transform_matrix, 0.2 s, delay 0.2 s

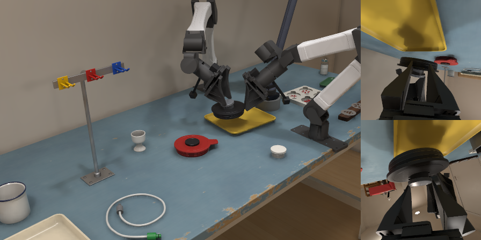R 258 36 913, -44 71 -55, -88 -46 12, 49. L 194 84 887, 60 -46 -65, 60 80 -1, 36. Camera 1161 1078 1489, -50 -75 -43, -82 58 -5
right matrix: 0.169 -0.880 -0.444 0.258 -0.539 -0.459 0.706 0.036 -0.825 0.120 -0.552 0.913; gripper: 0.049
left matrix: -0.528 0.599 0.603 0.194 0.386 0.801 -0.458 0.084 -0.757 -0.009 -0.654 0.887; gripper: 0.036

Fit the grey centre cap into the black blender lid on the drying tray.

right matrix: 0.237 -0.882 -0.408 0.254 -0.553 -0.468 0.690 0.038 -0.799 0.062 -0.598 0.907; gripper: 0.039
left matrix: -0.530 0.602 0.597 0.193 0.390 0.798 -0.459 0.084 -0.753 -0.010 -0.658 0.886; gripper: 0.026
